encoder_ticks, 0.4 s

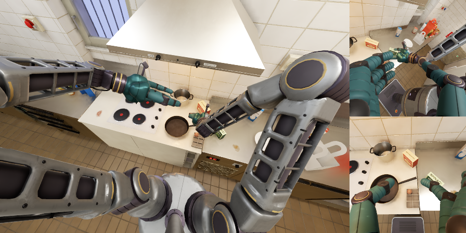R joints -12 40 7 140 38 -50 60, 648 -41 1285, 71 2 -70, -1 -100 -3, 87, tips 0 -59 232, 37 163 207, 0 56 234, -37 164 207. L joints 34 -14 9 132 46 65 8, 462 161 1631, 33 -77 -54, -63 -61 48, 92, tips 0 62 232, 37 -59 235, 0 -59 235, -37 -59 235. Torso joints 438. Camera 44 20 2128, 54 15 -83, 27 -96 0
1909,2498,2124,3637,2483,1476,2732,87,0,-59,232,37,163,207,0,56,234,-37,164,207,2438,1890,2155,3546,2577,2792,2137,92,0,62,232,37,-59,235,0,-59,235,-37,-59,235,438

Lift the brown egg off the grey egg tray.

1901,2493,2112,3636,2505,1494,2698,88,0,-59,232,37,164,207,0,57,234,-37,164,207,2437,1894,2157,3540,2568,2799,2145,92,0,61,232,37,-59,235,0,-59,235,-37,-59,235,438
